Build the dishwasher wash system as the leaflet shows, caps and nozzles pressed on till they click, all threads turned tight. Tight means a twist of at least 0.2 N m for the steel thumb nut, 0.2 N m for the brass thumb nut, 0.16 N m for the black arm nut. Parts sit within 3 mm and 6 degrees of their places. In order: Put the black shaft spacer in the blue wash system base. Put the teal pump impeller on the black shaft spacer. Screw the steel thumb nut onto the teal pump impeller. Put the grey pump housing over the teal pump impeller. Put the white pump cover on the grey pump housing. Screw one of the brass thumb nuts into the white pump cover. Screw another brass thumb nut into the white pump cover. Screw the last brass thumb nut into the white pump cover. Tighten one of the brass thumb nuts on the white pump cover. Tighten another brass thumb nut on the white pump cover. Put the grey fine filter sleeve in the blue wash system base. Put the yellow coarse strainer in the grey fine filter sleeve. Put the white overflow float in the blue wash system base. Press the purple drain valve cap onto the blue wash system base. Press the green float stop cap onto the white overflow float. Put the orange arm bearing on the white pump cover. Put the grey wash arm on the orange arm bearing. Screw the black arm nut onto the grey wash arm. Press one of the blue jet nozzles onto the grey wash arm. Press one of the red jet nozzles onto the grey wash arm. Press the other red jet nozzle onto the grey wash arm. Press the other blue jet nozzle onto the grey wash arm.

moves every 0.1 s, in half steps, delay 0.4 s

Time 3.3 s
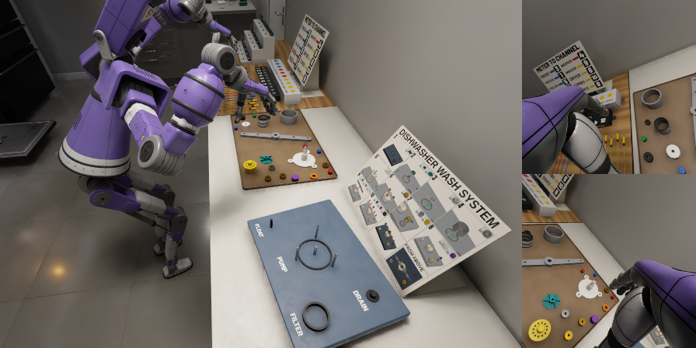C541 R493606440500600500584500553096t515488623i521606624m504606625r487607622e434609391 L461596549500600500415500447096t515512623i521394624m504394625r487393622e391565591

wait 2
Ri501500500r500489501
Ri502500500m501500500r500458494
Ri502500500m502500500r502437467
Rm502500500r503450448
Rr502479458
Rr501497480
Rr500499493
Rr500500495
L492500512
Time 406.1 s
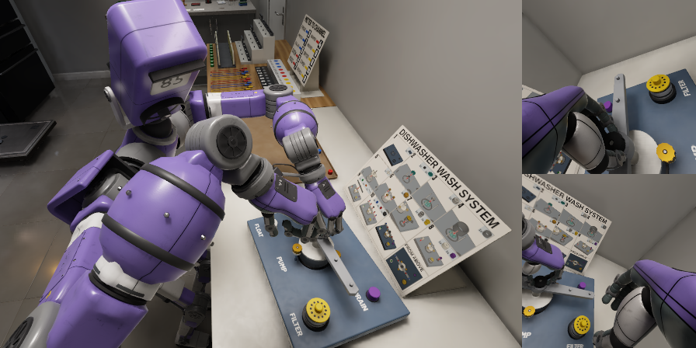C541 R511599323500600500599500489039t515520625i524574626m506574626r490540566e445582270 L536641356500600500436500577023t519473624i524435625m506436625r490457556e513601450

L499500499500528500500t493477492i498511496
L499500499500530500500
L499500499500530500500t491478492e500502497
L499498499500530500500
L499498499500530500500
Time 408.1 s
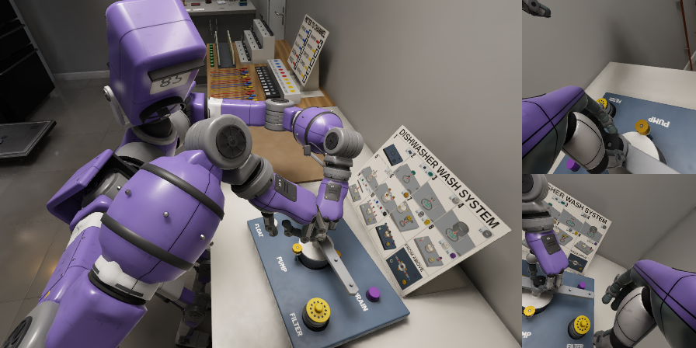C541 R511599323500600500599500489039t515520625i524574626m506574626r490540566e445582270 L535641356500600500530500595022t518473624i523436625m506435625r490457556e514608442

L506496500500494500500t499501500i499498500m499498500
L504498501500470500500t498501500i499498500m500498500e500488524
L501500501500440500500t498501500i500498500m500497500
L501500501500424500500t497506499i500492500m500493500r500501503
L500500500500422500500t497507499i500490500m500493499r500501505
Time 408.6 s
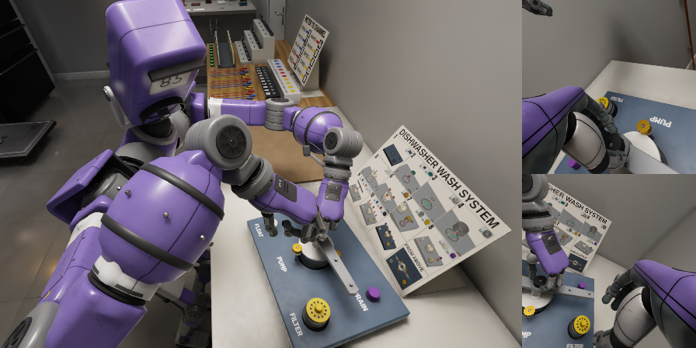C541 R511599322500600500599500489039t515520625i524574626m506574626r490540566e445582270 L536640356500600500527500596027t520476625i524434625m506434626r490457556e514608442

L500500500500422500500t498504499i500494500r500501505
L500500500499424499500t498501500m501498500r500501505
L500500500499454499500r500501505
L499504499500484500500r500501504e500490500
hold
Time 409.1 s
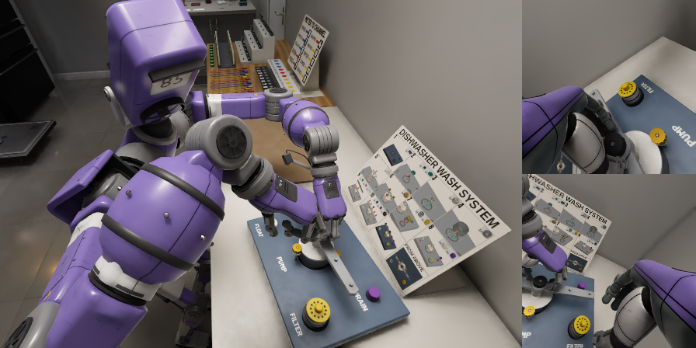C541 R511599323500600500599500489039t515520625i524574626m506574626r490540566e445582270 L536640356500600501469499595041t517482624i523425625m506426625r490458560e513603450

hold
hold
Lt500495500i500504500m500505500
hold
Lt500495500i500504500m500506500
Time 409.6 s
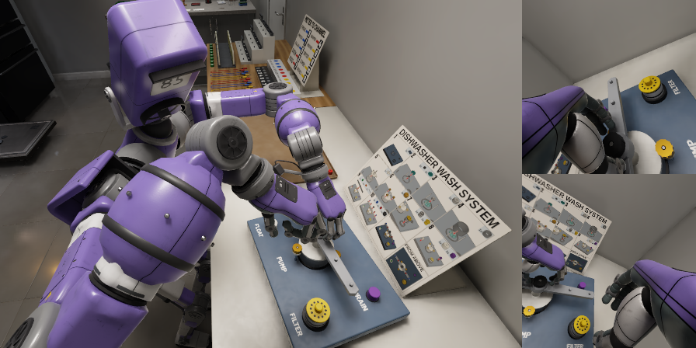C541 R511599322500600500599500489039t515520625i524574626m506574626r490540566e445582270 L536641356501600500444500583042t515482624i524425625m506425625r490459566e513599451

Lt500496500i500504500m500505500
Lt500496500i500504500m500505500
Lt500499500i500504500m500506500
Lt500501500i500504501m500506500
Li500504500m500500499
Li500505500
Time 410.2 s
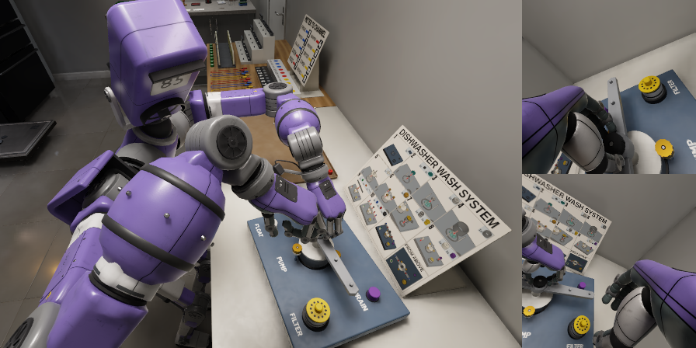C541 R511599322500600500599500489039t515520625i524574626m506574626r490540566e445582270 L536641356501600500444500583029t515476625i524431625m506433626r490459566e513599451

Lt500497500i500502500m500503499
Lt501488497i499506498m500508498r500500499
Lt501480495i498509497m499511497r500500497
L500500500500506500500t502477493i498512496m499512495
L500500500500518500500t501478494r500500497
L501500501500528500500r500500497
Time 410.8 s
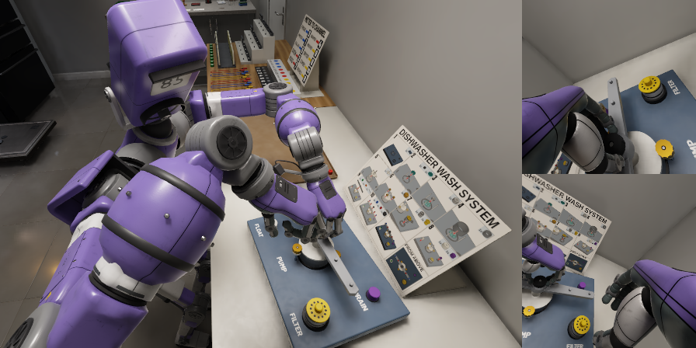C541 R511599322500600500599500489039t515520625i524574626m506574626r490540566e445582270 L536641356501600500444500583026t515476625i524435626m507435626r490459566e513599451

L500500500499530501500
L500500500499530501500t499476492i498513496m500512495r500499497
L499500501500530500500t498473491i498514495m500513495
L497500500500530500500t496472491i498515495r500499497
L497500500500532500500t494473491
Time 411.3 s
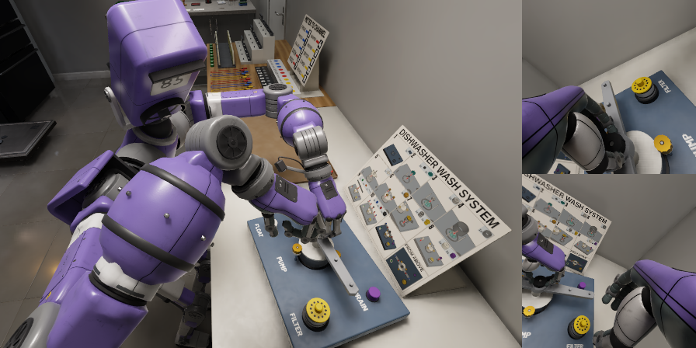C541 R511599322500600500599500489039t515520625i524574626m506574626r490540566e445582270 L536641356500600500459500591023t518475624i523436625m506437625r490459561e513601451

L497500500500532500500t492473490r500499498
L497500500500532500500
L499500501500532500500t489473490r500499499
L501500501500532500500
L501500501500532500500t487475491i499515495m500514494e502500483
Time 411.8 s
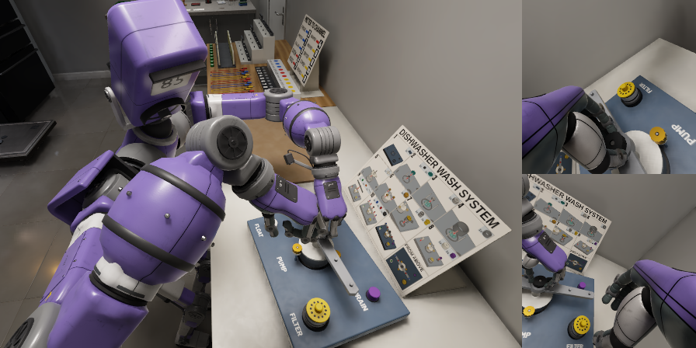C541 R511599322500600500599500489039t515520625i524574626m506574626r490540566e445582270 L537641356500600500483500599023t523474624i523435626m505438625r490458557e513604451

L500500500500532500500
L497500500501532501500
L497500500503532500500
L497500500500526500500
L494500500500514500500
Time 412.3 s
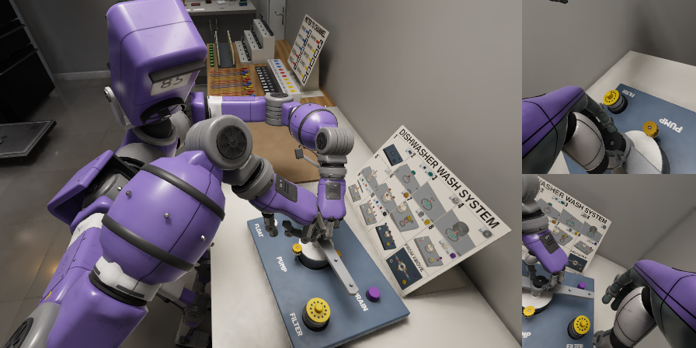C541 R511599322500600500599500489039t515520625i524574626m506574626r490540566e445582270 L536641356500600499514501599022t518474624i524435626m505438625r490457556e513606446

Lt505478493i497517494m501510495
Lt509480494i497517494
hold
L493492505t505490498i499509498m500505498
L492480506t499500500i500499500m499500500
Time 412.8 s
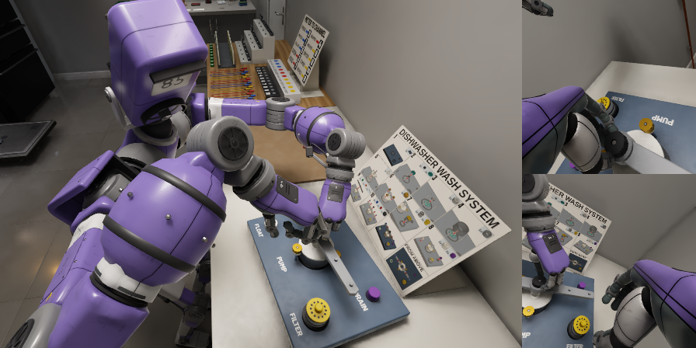C541 R511599322500600500599500489039t515520625i524574626m506574626r490540566e445582270 L537641355501600499530501595015t505469622i525435626m505442624r490457556e514607442

L492476506t499501500m500499500
L493480505i500499499m500499499
L497496503501494501500t500503500i500498500m500499499
L503502500501484501500t502505500i500495500m500494499r500501502
L501504499500476500500t506511501i499491500m501487500r500501505
L500502500499472499500t507509502m501488501r500501505
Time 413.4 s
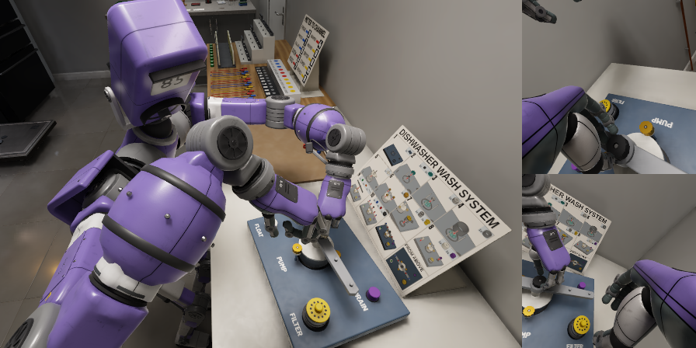C541 R511599323500600500599500489039t515520625i524574626m506574626r490540566e445582270 L536638356500600499530500595018t505470622i525435625m505439625r490457556e514605442

L500502500500472500500t506506501m501492501r500501506
L501504501500474500500t504502501r500501505e498488520
L500504500500474500500t503501500r500501504
L500502500500474500500
L500502500500474500500
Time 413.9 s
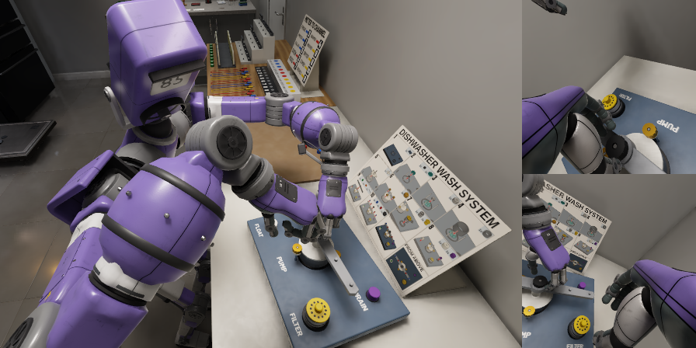C541 R511599323500600500599500489039t515520625i524574626m506574626r490540566e445582270 L536638356500600500510500600040t512481624i524425625m506426625r490458562e513605446

L500504500500474500500
L500504500500472500500
L500502500499472499500
L500502500500474500500
L500504500500474500500
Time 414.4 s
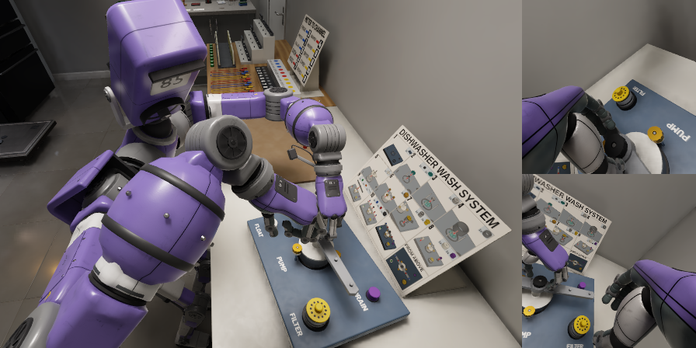C541 R511599322500600500599500489039t515520625i524574626m506574626r490540566e445582270 L536639356500600500485500599042t515482624i524425625m506425625r490459566e513602450

L500504500500474500500
L500502500500474500500
L500502500500474500500
L499504499500474500500e500486497
L500504500500480500500
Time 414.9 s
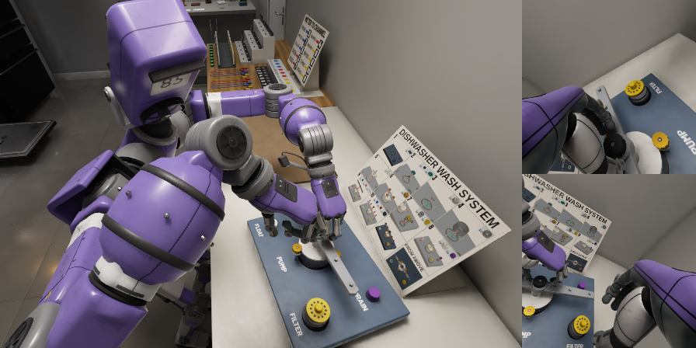C541 R511599322500600500599500489039t515520625i524574626m506574626r490540566e445582270 L536640356500600500461500592042t515482624i524425625m506425625r490459566e513600452

hold
L500500500500498500500
hold
hold
Lt500495500i500505500m500505500
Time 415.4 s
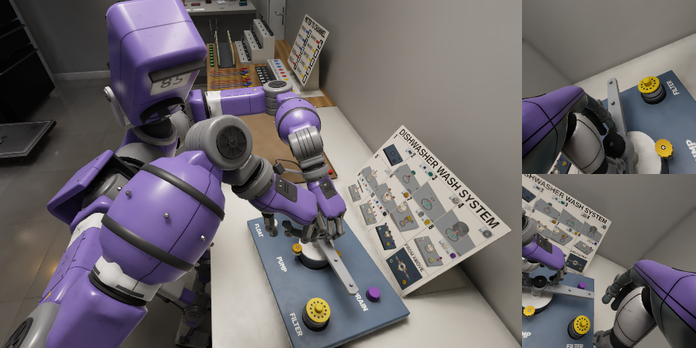C541 R511599322500600500599500489039t515520625i524574626m506574626r490540566e445582270 L536641356500600500444500583042t515482624i524425625m506425625r490459566e513598451

hold
Li500505500m500505500
Lt500497500i500505500m500505500
Lt500497500i500505500m500505500
Lt500497500i500505500m500505500
Lt500501500i500505500m500505500
Lt500499500i500501500m500501500
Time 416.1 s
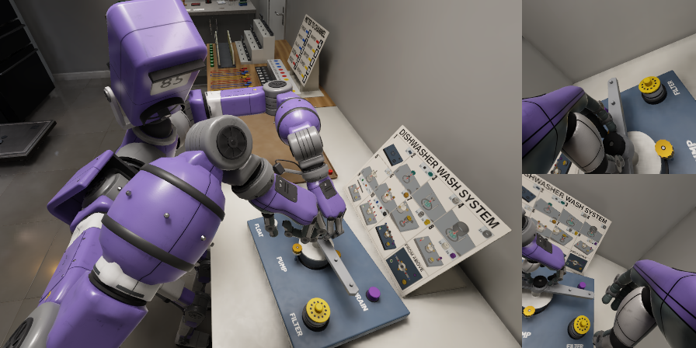C541 R511599322500600500599500489039t515520625i524574626m506574626r490540566e445582270 L536641356500600500444500583033t515477624i524430625m506430625r490459566e513598451

Lt501488498i499504499m500505498r500500499
Lt502477494i498509497m500509496r500500497
Lt503471490i498513495m500512494
Lm500512494r500500497
L500500500500506500500t503472490i498515495m499514494r500500497
L500500500500518500500
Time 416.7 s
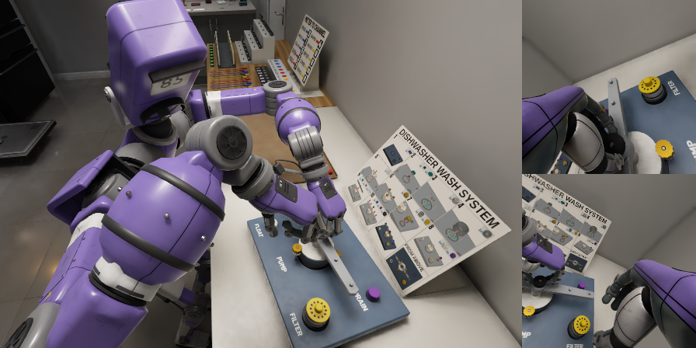C541 R511599322500600500599500489039t515520625i524574626m506574626r490540566e445582270 L536641356500600500444500583024t515474624i524435625m506435625r490459564e513598451

L500500500500528500500r500499497
L500500500500530500500
L499500499500530500500
L499500499500530500500t498473490m501512495r500499497
L499500499500532500500t496473490
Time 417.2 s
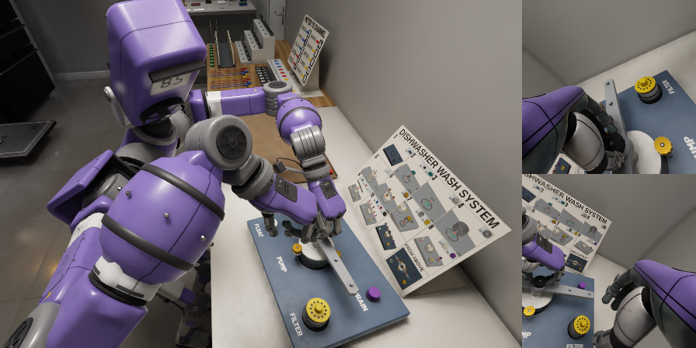C541 R511599322500600500599500489039t515520625i524574626m506574626r490540566e445582270 L536641356500600500454500589023t517473624i524435625m505436625r490459560e513599452

L497500497500532500500t494473490
L496500499500532500500t491473490r500499499
L496500499500532500500
L500500500500532500500
L501500501500532500500t489473490
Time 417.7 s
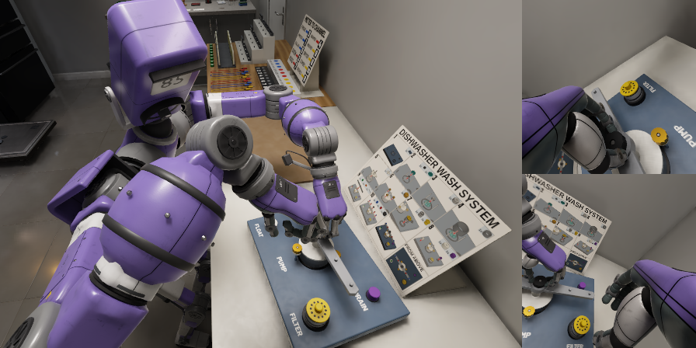C541 R511599323500600500599500489039t515520625i524574626m506574626r490540566e445582270 L537641356500600500477500597022t523473624i523434625m506437625r490458556e513602451

L501500501500532500500e502502483
L500500500501532501500t487473490
L497500500501530501500
L497500500500532500500
L494500500500526500500
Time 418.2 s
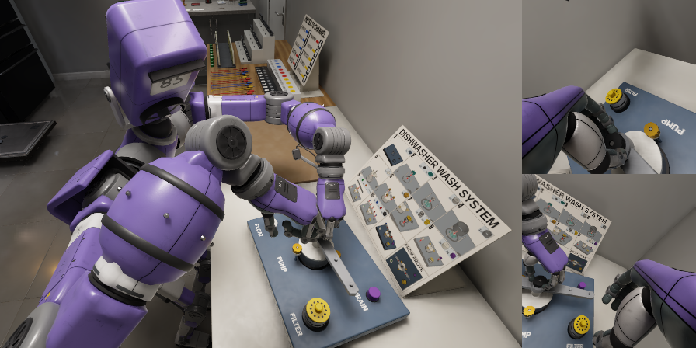C541 R511599322500600500599500489039t515520625i524574626m506574626r490540566e445582270 L536641356501600499506501600023t520473624i523435625m506437625r490457556e513605448

L493500502501514501500t501475492
Lt509481494i498518494
Lt515485496i498514496
hold
L492494506t514488497i498512496m500506497r500500501
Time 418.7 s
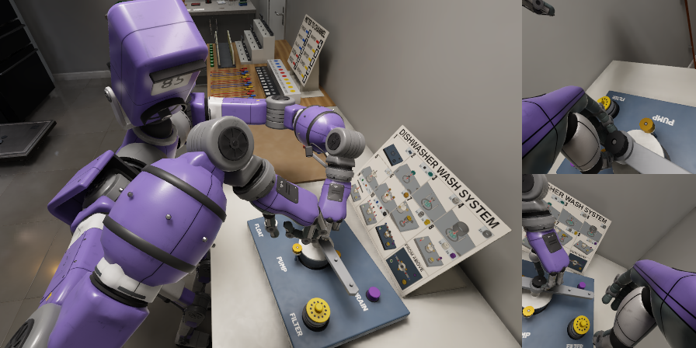C541 R511599322500600500599500489039t515520625i524574626m506574626r490540566e445582270 L537641355500600499529501596012t502464620i523435625m506440624r490457556e514606443

L489482506t512500501i500503499m500497500r500502504
L489474506t511515503i500493499m500487501r500500506
L492474506501500499500t507521504i500489500m500484502r500502508
L499478507501496499500t505519502i500488500m500486501r500502507
L504480514500488500500t502509501i500494500m500494500r500502504
L506486524500478500500
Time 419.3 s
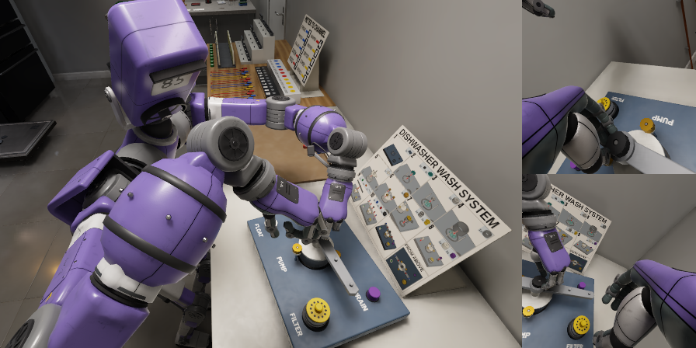C541 R511599322500600500599500489039t515520625i524574626m506574626r490540566e445582270 L537639355500600500531500595011t507463621i523436625m506439624r490458558e514604442

L508492536500470500500e495486554
L510496543500466500500
L512500543500462500500
L515504540499462501500
L519506539499462501500
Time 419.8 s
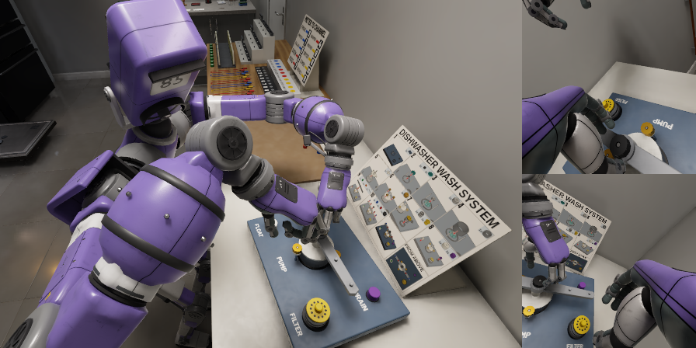C541 R511599322500600500599500489039t515520625i524574626m506574626r490540566e445582270 L537634360501600500520500598044t515483624i523424625m506424625r490460566e513601449

L522508538500462500500
L522508538500462500500
L522510538500462500500
L524510540500462500500
L522508538500462500500
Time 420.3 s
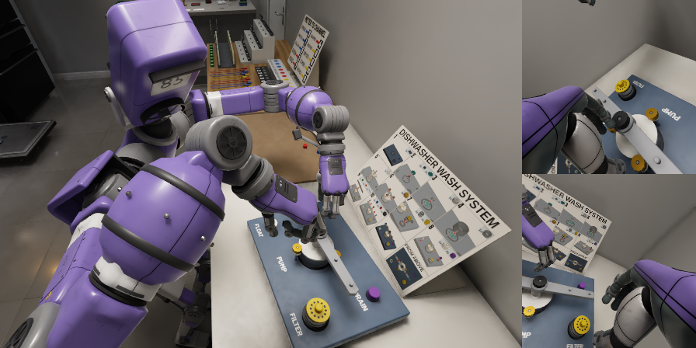C541 R511599322500600500599500489039t515520625i524574626m506574626r490540566e445583270 L541634371500600500485500599044t515483624i523424625m506424625r490460566e510600463

L522510541500462500500e486490531
L521510543500462500500
L518508543500464500500
L520510544501462499500
L520510544501462499500
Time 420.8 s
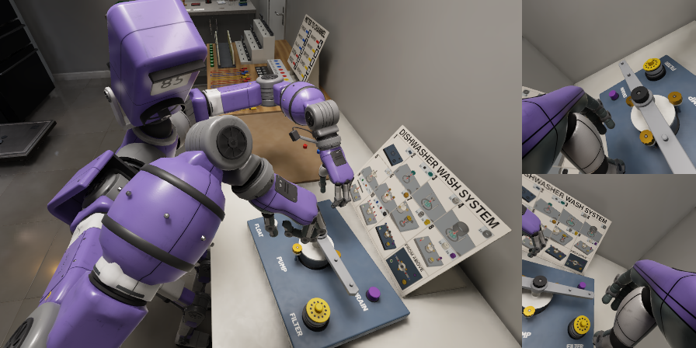C541 R511599322500600500599500489039t515520625i524574626m506574626r490540566e445582270 L547637382500600499450501587044t515483624i523424625m506424625r490460566e507599472

L517510544500462500500
L517510547501462501500
L517510547501462501500
L517510547500462500500
L514510547500462500500e490494515
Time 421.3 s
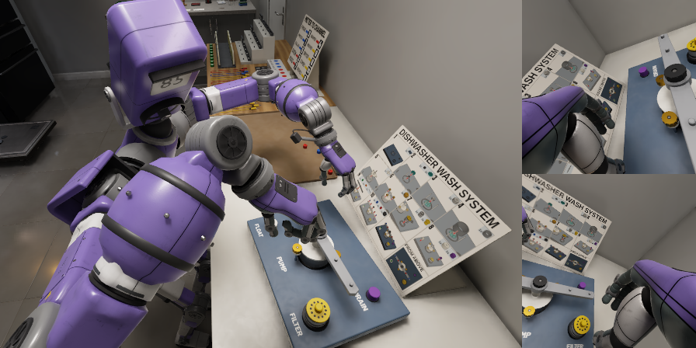C541 R511599322500600500599500489039t515520625i524574626m506574626r490540566e445582270 L552639393501600500423501564044t515483624i523424625m506424625r490460566e503599479

L513510549500462500500
L511508548500464500500
L510512549500462500500
L510510549501462499500
L510510549503462500500
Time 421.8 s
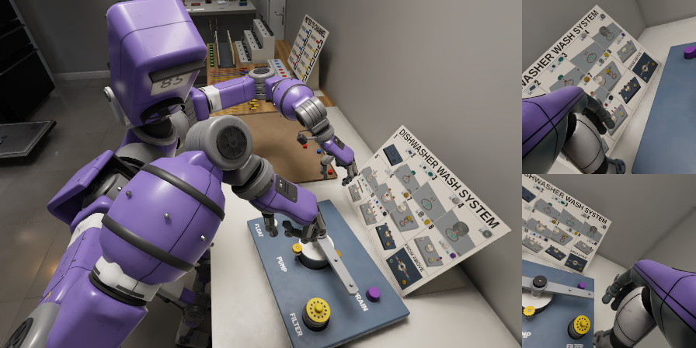C541 R511599322500600500599500489039t515520625i524574626m506574626r490540566e445582270 L556642405500600500407500536044t515483624i523424625m506424625r490460566e501599483

L508508548501464501500
L506510548500464500500
L506510548500462500500
L504510549500462500500e496494504
L504508549500462500500e496496504
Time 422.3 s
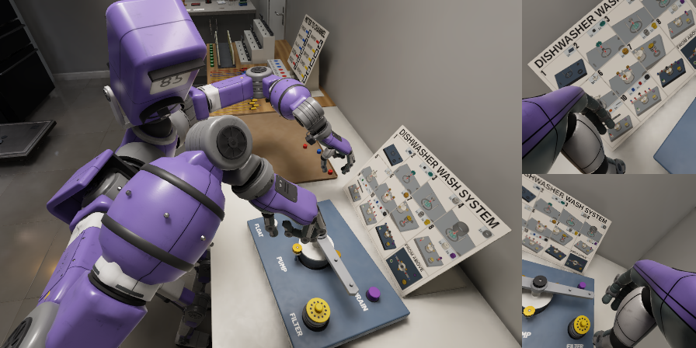C541 R511599322500600500599500489039t515520625i524574626m506574626r490540566e444582270 L560645420500600500400500498044t515483624i523424625m506424625r490460566e498600487

L503508548500462500500e497502503
L501510549501462501500
L501512549501462501500
L498510547500462500500
L498510547500462500500
